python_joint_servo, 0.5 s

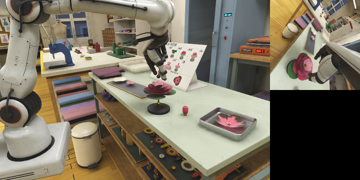R joints 9 14 87 15 92 -147, 631 66 187, 30 5 -95, -10 99 2, 43, tips 21 22 176, 22 111 178, 9 62 105, -14 57 94, -30 55 85. Torso joints 405. Base. Camera 364 -680 398, 19 92 -34, 97 -22 -6
arm.servo_j([0.149, 0.239, 1.525, 0.269, 1.602, -2.566])
arm.gripper.move(0.043)
arm.move_thumb(0.021, 0.022, 0.176)
arm.move_index(0.022, 0.111, 0.178)
arm.move_middle(0.009, 0.062, 0.105)
arm.move_ring(-0.014, 0.057, 0.094)
arm.move_little(-0.030, 0.055, 0.085)
torso.move(0.405)
base.move(0.000, 0.000, 0.000)

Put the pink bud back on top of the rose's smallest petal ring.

arm.servo_j([0.201, 0.434, 1.293, 0.209, 1.601, -2.262])
arm.gripper.move(0.032)
arm.move_thumb(0.021, 0.029, 0.176)
arm.move_index(0.021, 0.103, 0.178)
arm.move_middle(0.009, 0.062, 0.106)
arm.move_ring(-0.014, 0.058, 0.094)
arm.move_little(-0.030, 0.056, 0.084)
